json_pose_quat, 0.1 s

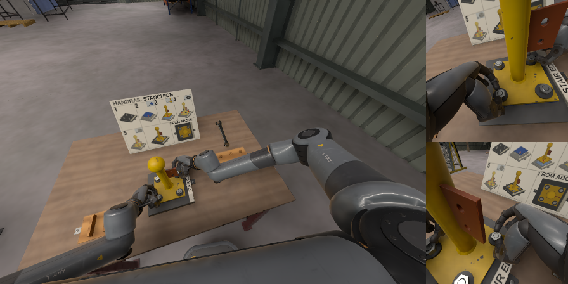R 476 116 892, -23 50 -84, 92 40 -2, 5, tips 12 31 107, 25 59 111, 6 45 63, -14 43 56. L 368 201 891, 8 -34 -94, -89 -44 9, 7, tips 18 -29 109, 25 -59 110, 6 -45 64, -14 -43 56. Base. Camera 125 -11 1523, 64 -9 -77, -14 -99 0
{"right": {"position": [0.476, 0.116, 0.892], "rotation": [0.245, -0.527, -0.800, -0.150], "gripper": 0.005, "thumb": [0.012, 0.031, 0.107], "index": [0.025, 0.059, 0.111], "middle": [0.006, 0.045, 0.063], "ring": [-0.014, 0.043, 0.056]}, "left": {"position": [0.368, 0.201, 0.891], "rotation": [0.129, 0.840, -0.512, 0.125], "gripper": 0.007, "thumb": [0.018, -0.029, 0.109], "index": [0.025, -0.059, 0.110], "middle": [0.006, -0.045, 0.064], "ring": [-0.014, -0.043, 0.056]}, "base": [0.000, 0.000, 0.000]}

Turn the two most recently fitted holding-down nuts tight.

{"right": {"position": [0.477, 0.114, 0.889], "rotation": [0.245, -0.523, -0.802, -0.149], "gripper": 0.000, "thumb": [0.011, 0.031, 0.107], "index": [0.025, 0.060, 0.111], "middle": [0.006, 0.045, 0.064], "ring": [-0.013, 0.042, 0.057]}, "left": {"position": [0.368, 0.199, 0.890], "rotation": [0.127, 0.844, -0.505, 0.130], "gripper": 0.000, "thumb": [0.018, -0.028, 0.109], "index": [0.025, -0.060, 0.110], "ring": [-0.013, -0.042, 0.057]}}
